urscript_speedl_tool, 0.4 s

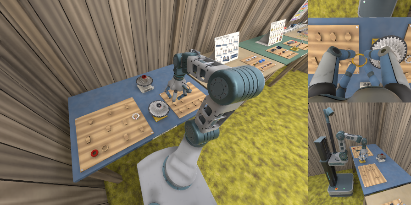R 138 525 495, 1 100 1, -96 0 27, 38, tips 0 -29 157, 28 0 157, 0 28 157, -29 0 156. Base. Camera 673, 0 76 65, 100 0 0

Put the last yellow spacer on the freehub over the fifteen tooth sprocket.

speedl(in_tool([0.126, 0.171, 0.019, 0.00, 0.00, 0.00]), a=5)
rq_move(218)
set_thumb([0.000, 0.000, 0.000])
set_index([0.000, 0.000, 0.000])
set_middle([0.000, 0.000, 0.000])
set_ring([0.000, 0.000, 0.000])
set_base([0.000, 0.000, 0.000])
